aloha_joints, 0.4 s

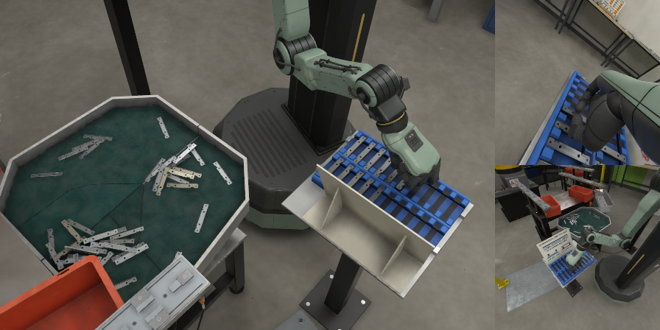R joints -90 12 111 12 -85 -13, 13 545 95, -4 2 -100, -30 95 3, 0, tips 22 42 129, 24 68 131, 8 54 76, -13 51 67. Torso joints 452. Base. Camera 620 923 1010, -26 -52 -81, -89 45 -1
[-1.579, 0.203, 1.934, 0.207, -1.486, -0.235, 0.00, 0.022, 0.042, 0.129, 0.024, 0.068, 0.131, 0.008, 0.054, 0.076, -0.013, 0.051, 0.067, 0.452, 0.000, 0.000, 0.000]

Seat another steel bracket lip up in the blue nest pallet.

[-1.575, 0.194, 1.916, 0.214, -1.460, -0.243, 0.00, 0.024, 0.046, 0.127, 0.025, 0.064, 0.128, 0.008, 0.054, 0.076, -0.013, 0.051, 0.067, 0.452, 0.000, 0.000, 0.000]
